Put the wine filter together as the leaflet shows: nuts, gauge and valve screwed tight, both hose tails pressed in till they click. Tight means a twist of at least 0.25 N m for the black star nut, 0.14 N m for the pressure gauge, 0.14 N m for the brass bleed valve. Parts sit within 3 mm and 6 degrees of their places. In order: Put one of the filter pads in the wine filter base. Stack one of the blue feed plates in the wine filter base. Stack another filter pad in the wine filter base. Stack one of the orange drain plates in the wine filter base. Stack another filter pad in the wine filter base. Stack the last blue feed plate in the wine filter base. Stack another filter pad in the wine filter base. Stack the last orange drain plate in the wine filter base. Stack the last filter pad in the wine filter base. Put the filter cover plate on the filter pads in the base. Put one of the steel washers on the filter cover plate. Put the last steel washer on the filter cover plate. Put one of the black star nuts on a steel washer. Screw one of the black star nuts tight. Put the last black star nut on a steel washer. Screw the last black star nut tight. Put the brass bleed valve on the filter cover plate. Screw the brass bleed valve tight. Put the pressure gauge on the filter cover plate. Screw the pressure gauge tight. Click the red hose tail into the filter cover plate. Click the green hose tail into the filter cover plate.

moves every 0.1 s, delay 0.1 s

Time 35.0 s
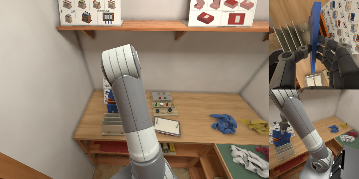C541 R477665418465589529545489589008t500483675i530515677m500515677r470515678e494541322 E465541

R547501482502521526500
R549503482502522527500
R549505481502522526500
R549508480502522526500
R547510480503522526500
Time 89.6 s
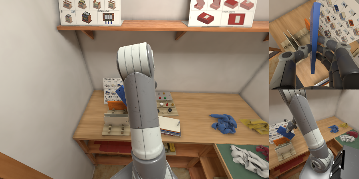C541 R493666417451576543568503573008t500483676i530515678m500515678r470514678e504541326 E465541

R547508477503522526500
R547509477503522525500
R546510477503522525500
R545512476503522526500
R544514477503522526500
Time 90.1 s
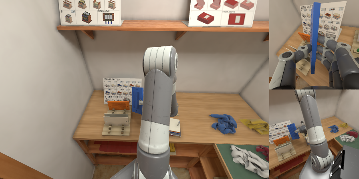C541 R519670405445547570583538540008t500483676i530515678m500515678r470514678e524547335 E465541

R544515477504522525500
R542517477504521525500
R541518478503522526500
R541520478503522526500
R539522479504522525500
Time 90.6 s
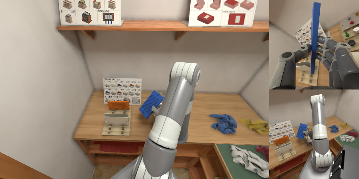C541 R544678393465520592566574509008t500483676i530515678m500514678r470514678e554568345 E465541

R537524480504522525500
R534526481503522525500
R532530482503522525500
R527535484503522524500
R521538487503521522500e535551479
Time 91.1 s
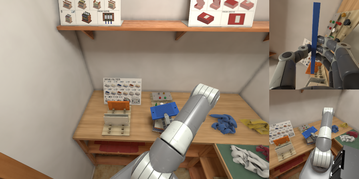C541 R565693382501506600524597494008t500483676i530514678m500514677r470514678e582595340 E465541

R512534492502514515500e526542481
R505526496501507507500e513531490
R500515499500502502500
hold
hold
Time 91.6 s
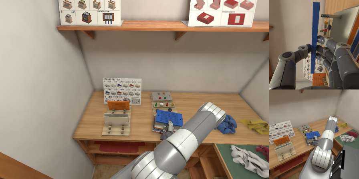C541 R572709378523506597499600494008t500482676i530514678m500514677r470514678e593616333 E465541

hold
R500499500
R500500500
R500502500
R500505501
